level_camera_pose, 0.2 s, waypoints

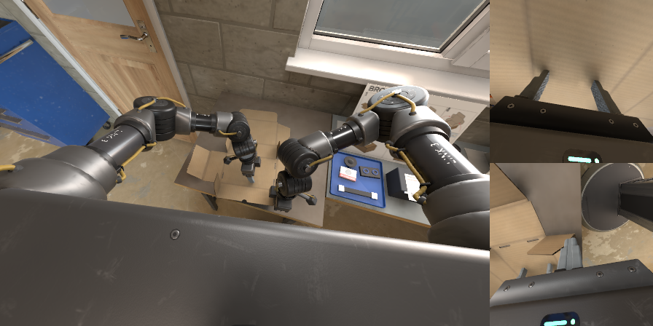R 122 650 179, -7 100 1, -15 0 -99, 0. L 39 709 330, 20 98 -3, 15 0 99, 80. Base. Camera 725, 0 88 47, 100 0 0
R531663295493600501485500401000 L510677333520598497515500599080 B500500500

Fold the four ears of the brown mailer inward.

R532659303493600502485501401000 L510680333521598497515500599079
